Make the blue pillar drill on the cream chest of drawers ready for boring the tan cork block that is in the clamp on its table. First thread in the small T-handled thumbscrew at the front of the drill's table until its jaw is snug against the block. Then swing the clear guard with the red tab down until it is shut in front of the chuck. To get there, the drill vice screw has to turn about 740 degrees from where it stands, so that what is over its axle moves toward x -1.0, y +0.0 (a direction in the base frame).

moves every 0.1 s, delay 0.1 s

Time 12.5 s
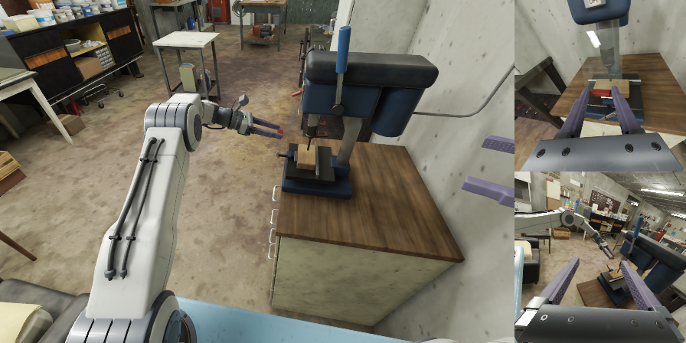C543 R573549310431517570567479571080e553504252 L520608419594533511509508401042e460558345

L521511499500498490500
L519509500499498492500
L516508500500498493500
L513507501500498495500
L510506501501498498490
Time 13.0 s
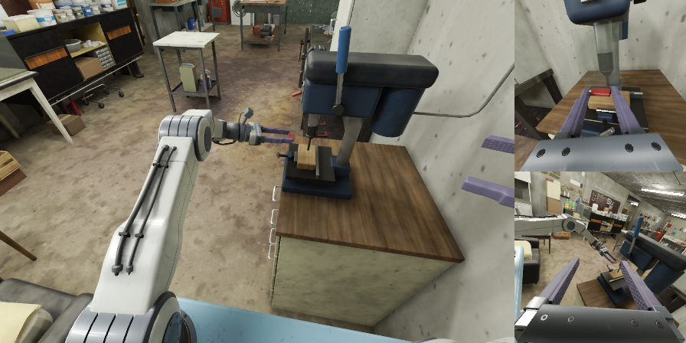C543 R573549310431517570567479571080e553504252 L529611418598516511510504401042e463566347

hold
hold
hold
L508506502500499501500
hold
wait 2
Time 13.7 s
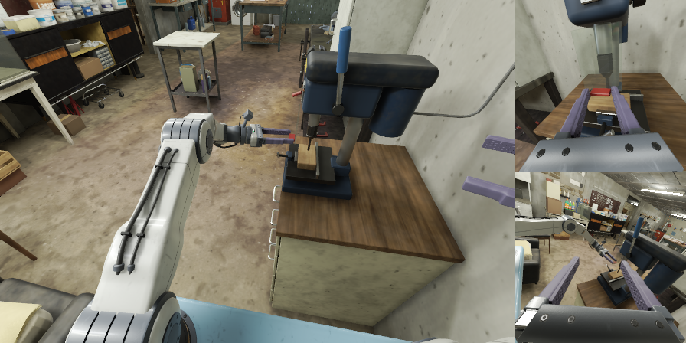C543 R573548309431517571567479571080e553504253 L530611418599512511510504401042e463567347

L505506502500499503514
L502505502500499505500
L496504502
L488501500501499503500
L475499500
L461495501
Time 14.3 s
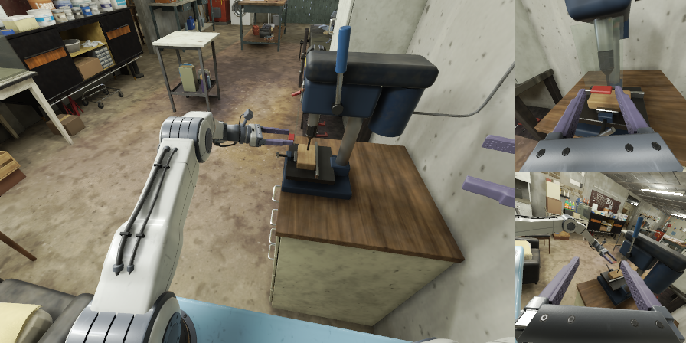C543 R573549310431517570567479571080e553504252 L528613418598516512511504401056e463566347

L448495501
L443495501
L447495501
L457496501
L473498500
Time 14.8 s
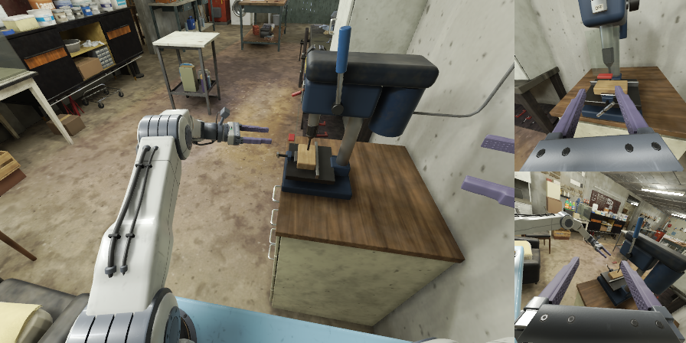C543 R573548310431517570567479571080e553504252 L508611419598516513512505401056e451565346

hold
L497500500
hold
hold
hold
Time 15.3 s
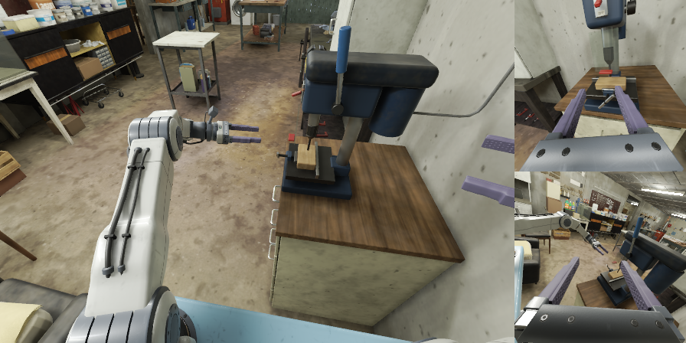C543 R573548310431517570567479571080e553504252 L501610419598516512512505401056e447566346

hold
hold
hold
hold
hold
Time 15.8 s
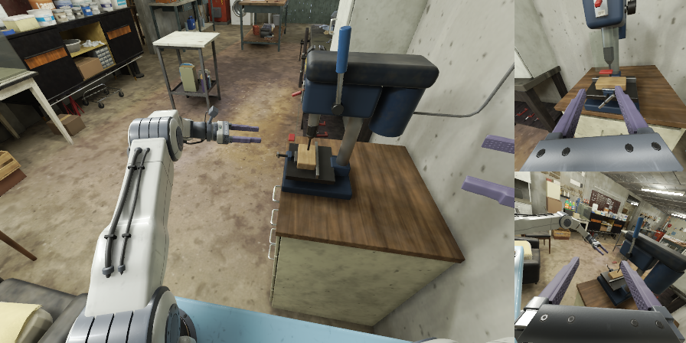C543 R573549310431517570567479571080e553504252 L501610419598516512512505401056e448566346

hold
hold
hold
hold
hold
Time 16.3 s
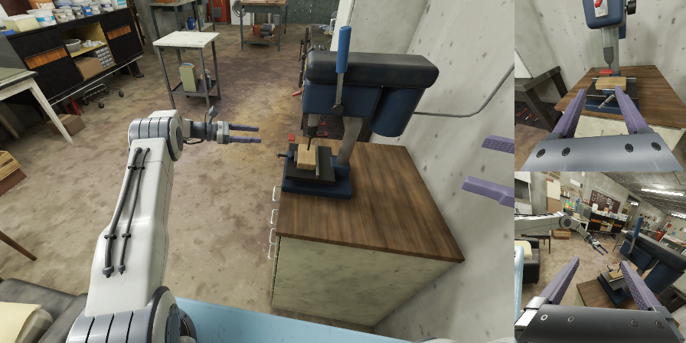C543 R573549310431517570567479571080e553504252 L501610419598516512512505401056e448566346

done
